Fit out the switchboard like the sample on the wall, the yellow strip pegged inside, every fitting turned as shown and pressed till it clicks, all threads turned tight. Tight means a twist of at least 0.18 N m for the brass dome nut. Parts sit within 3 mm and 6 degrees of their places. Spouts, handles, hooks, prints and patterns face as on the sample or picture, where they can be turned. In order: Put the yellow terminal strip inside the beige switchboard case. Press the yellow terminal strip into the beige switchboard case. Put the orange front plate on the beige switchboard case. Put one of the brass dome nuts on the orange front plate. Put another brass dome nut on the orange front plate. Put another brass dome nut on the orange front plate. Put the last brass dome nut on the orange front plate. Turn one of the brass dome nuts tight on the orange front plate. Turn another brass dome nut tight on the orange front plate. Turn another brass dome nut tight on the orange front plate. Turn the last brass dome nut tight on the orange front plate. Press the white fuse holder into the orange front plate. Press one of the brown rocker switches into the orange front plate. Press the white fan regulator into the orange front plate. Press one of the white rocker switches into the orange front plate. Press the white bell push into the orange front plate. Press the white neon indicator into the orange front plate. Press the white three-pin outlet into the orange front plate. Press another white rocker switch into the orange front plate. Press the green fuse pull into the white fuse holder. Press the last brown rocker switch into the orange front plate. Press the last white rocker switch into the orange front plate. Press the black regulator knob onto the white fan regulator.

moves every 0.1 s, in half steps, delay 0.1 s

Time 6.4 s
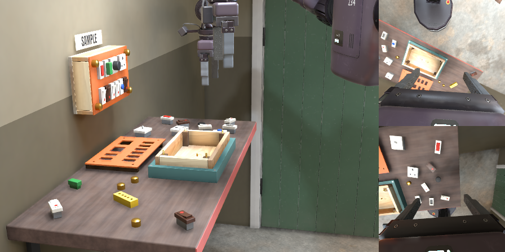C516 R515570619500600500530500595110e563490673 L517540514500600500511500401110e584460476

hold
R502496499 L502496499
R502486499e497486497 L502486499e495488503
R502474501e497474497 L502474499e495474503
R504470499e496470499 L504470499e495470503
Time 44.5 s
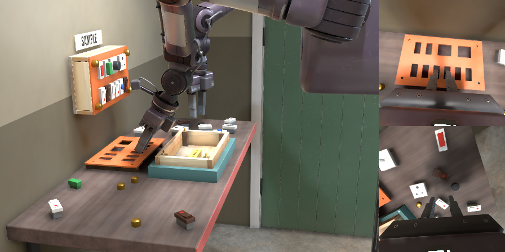C516 R504594607500600499563500578033e563493639 L464602549452587513527500596019e494493483

L496508499
hold
hold
L502498499500500500490
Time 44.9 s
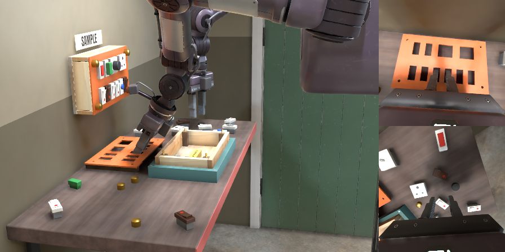C516 R504594607500600499563501578033e563493639 L463604550452587513526500597019e493496483

hold
hold
hold
hold
hold
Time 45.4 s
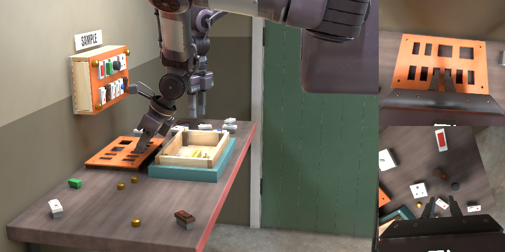C516 R504594607500600499563500578033e563493639 L463604550452587513526500597011e493496483

hold
L501498496500500500497
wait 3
L502488499
L505476497
L514454494
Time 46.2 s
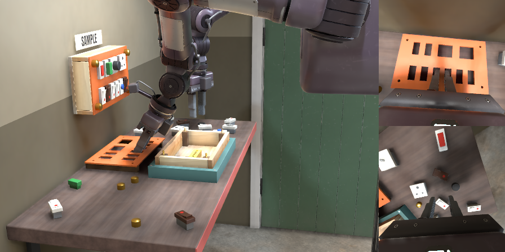C516 R504595607500600499563500578033e563493639 L463603550452587513526500597011e493496483

L530438490
L551440484
L571454480
L587472474e508476500
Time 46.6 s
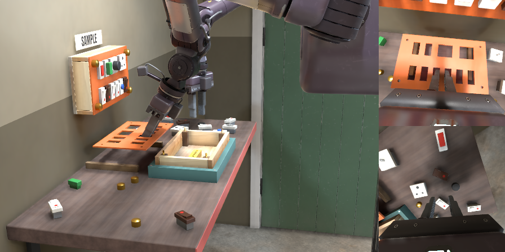C516 R504594607500600499563500578033e563493639 L471591547452587513526500597011e494489479

L600488472e509484513
L605496471e508492523
L600498472e507498531
L589500475e513492539
